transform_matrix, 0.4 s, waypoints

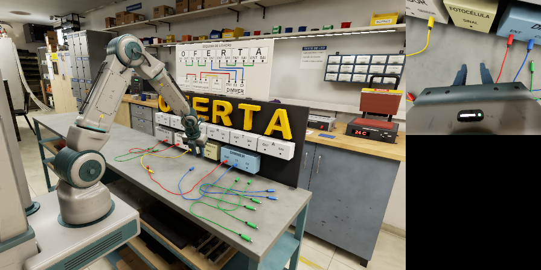R 590 -12 955, 43 12 -89, 28 -96 1, 30. Base. Camera -177 -680 1363, 73 61 -29, 65 -76 2
matrix: 0.858 0.280 0.430 0.590 0.254 -0.960 0.118 -0.012 0.446 0.008 -0.895 0.955; gripper: 0.030
base: 0.000 0.000 0.000

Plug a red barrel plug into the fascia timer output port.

matrix: 0.669 0.666 0.330 0.495 0.597 -0.746 0.296 0.096 0.443 -0.001 -0.897 0.953
